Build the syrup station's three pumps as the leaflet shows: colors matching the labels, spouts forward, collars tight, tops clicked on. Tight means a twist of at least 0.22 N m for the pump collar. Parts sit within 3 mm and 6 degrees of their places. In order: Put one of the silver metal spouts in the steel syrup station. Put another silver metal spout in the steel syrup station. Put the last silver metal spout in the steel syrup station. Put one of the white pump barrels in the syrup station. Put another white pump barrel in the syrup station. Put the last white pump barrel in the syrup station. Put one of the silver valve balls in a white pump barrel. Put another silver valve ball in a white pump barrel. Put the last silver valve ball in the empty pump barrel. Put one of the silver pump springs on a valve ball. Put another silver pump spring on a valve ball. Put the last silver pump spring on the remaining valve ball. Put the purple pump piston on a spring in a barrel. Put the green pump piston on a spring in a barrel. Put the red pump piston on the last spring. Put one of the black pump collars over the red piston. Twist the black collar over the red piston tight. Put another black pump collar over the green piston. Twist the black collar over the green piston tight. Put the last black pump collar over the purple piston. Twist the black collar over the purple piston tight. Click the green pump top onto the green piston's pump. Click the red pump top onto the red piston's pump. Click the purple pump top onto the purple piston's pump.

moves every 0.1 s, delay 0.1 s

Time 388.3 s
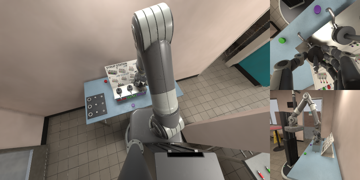C563 R514697362500600500412500548050t500464676i530530678m500537678r470531678e512541314 E500563

R499501500500554500500t500501500i500502500r500502500
R499501500500555500500t500502500m500496499r500501500
R500500500500554500500t500505499i500499500m500495499r500499500
R500500500500554500500t500507499i500498500
R499500500500555500500t500508499m500495500e472512491
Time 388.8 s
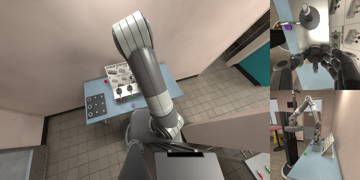C563 R514697362500600500499500600049t500463676i530532678m500536678r470532678e499545311 E500563

R499501500500555500500t500507499
R499500500500554500500t500505499m500495499
R500500501500554500500t500503499i500501500m500495499r500501500
R500501501500555500500t500502499i500502500m500496499e471519492
R500501501500554500500
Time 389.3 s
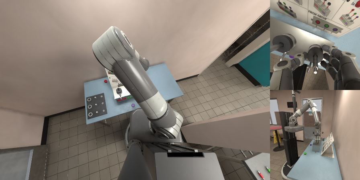C563 R513697362500600500587500549049t500464676i530531677m500536678r470531678e484552306 E500563

R500501501500554500500r500501500
R501501501500555500500m500496499
R501500501500554500500t500504499i500499500m500495499r500499500e474525492
R501500500500553500500t500506499
R501501500500545500500t500507499i500498500m500495499
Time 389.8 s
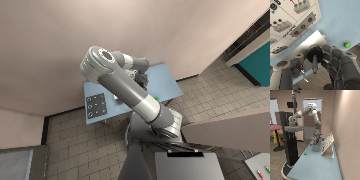C563 R514697362500600500585500448049t500463676i530532678m500536678r470532678e469564302 E500563

R501501500500534500500t500506499
R500500500500518500500t500505499
R500500500500505500500t500504499i500501500
Rt500503499r500501500
Rt500502500m500495500
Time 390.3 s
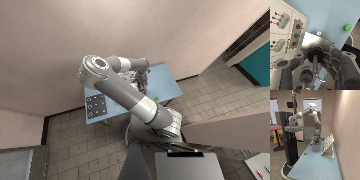C563 R513698362500600500556500417049t500464675i530531677m500537678r470531678e463571300 E500563

Rm500497500
Rt500501500m500499500
R500499500t500499500m500501500
Rt500498500i500502500m500502500r500502500
R501499500500498500500t500497500i500503500m500503500r500503500
R501499500500487500500t500496500i500505500m500504500r500505500
R500499499500472500500t500494500i500508500m500505500r500508500
R500499499500459500500i500507500m500502499r500507500
